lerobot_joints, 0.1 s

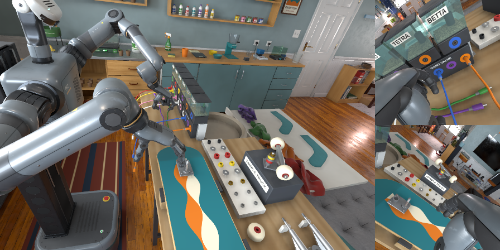R joints -22 85 49 107 -91 82 -173, 444 -421 1174, 0 0 -100, 100 0 0, 96, tips 17 -13 122, 29 106 123, 6 107 125, -18 107 121. L joints 121 60 -114 110 -94 57 -90, 515 64 1042, -9 -9 -99, -97 -22 11, 25, tips 17 -19 108, 27 -78 111, 6 -44 75, -13 -40 67. Torso joints 665. Base. Camera 393 -826 1570, 24 79 -56, 97 -21 12
{"right_j1.pos": -21.7, "right_j2.pos": 84.5, "right_j3.pos": 49.4, "right_j4.pos": 106.6, "right_j5.pos": -90.8, "right_j6.pos": 82.1, "right_j7.pos": -172.6, "right_grip.pos": 100, "right_thumb_x.pos": 16.8, "right_thumb_y.pos": -12.7, "right_thumb_z.pos": 121.9, "right_index_x.pos": 29.1, "right_index_y.pos": 106.0, "right_index_z.pos": 123.5, "right_middle_x.pos": 5.6, "right_middle_y.pos": 107.0, "right_middle_z.pos": 124.6, "right_ring_x.pos": -18.0, "right_ring_y.pos": 106.8, "right_ring_z.pos": 121.1, "left_j1.pos": 121.3, "left_j2.pos": 59.5, "left_j3.pos": -113.8, "left_j4.pos": 110.1, "left_j5.pos": -93.7, "left_j6.pos": 57.1, "left_j7.pos": -90.4, "left_grip.pos": 26, "left_thumb_x.pos": 17.5, "left_thumb_y.pos": -19.1, "left_thumb_z.pos": 108.2, "left_index_x.pos": 26.8, "left_index_y.pos": -77.9, "left_index_z.pos": 111.2, "left_middle_x.pos": 5.6, "left_middle_y.pos": -43.8, "left_middle_z.pos": 74.8, "left_ring_x.pos": -13.1, "left_ring_y.pos": -40.0, "left_ring_z.pos": 66.9, "t1.pos": 665.2, "forward.pos": 0.0, "left.pos": 0.0, "turn_left.pos": 0.0}

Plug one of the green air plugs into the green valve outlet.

{"right_j1.pos": -21.7, "right_j2.pos": 84.6, "right_j3.pos": 49.3, "right_j4.pos": 106.5, "right_j5.pos": -90.8, "right_j6.pos": 82.0, "right_j7.pos": -172.6, "right_grip.pos": 100, "right_thumb_x.pos": 16.8, "right_thumb_y.pos": -12.7, "right_thumb_z.pos": 121.9, "right_index_x.pos": 29.1, "right_index_y.pos": 105.9, "right_index_z.pos": 123.5, "right_middle_x.pos": 5.6, "right_middle_y.pos": 107.0, "right_middle_z.pos": 124.6, "right_ring_x.pos": -18.0, "right_ring_y.pos": 106.8, "right_ring_z.pos": 121.1, "left_j1.pos": 121.8, "left_j2.pos": 55.3, "left_j3.pos": -113.2, "left_j4.pos": 108.1, "left_j5.pos": -94.7, "left_j6.pos": 59.1, "left_j7.pos": -84.5, "left_grip.pos": 11, "left_thumb_x.pos": 17.5, "left_thumb_y.pos": -29.8, "left_thumb_z.pos": 107.4, "left_index_x.pos": 25.8, "left_index_y.pos": -68.0, "left_index_z.pos": 109.1, "left_middle_x.pos": 5.6, "left_middle_y.pos": -43.7, "left_middle_z.pos": 74.5, "left_ring_x.pos": -13.1, "left_ring_y.pos": -40.0, "left_ring_z.pos": 66.8, "t1.pos": 665.1, "forward.pos": 0.0, "left.pos": 0.0, "turn_left.pos": 0.0}
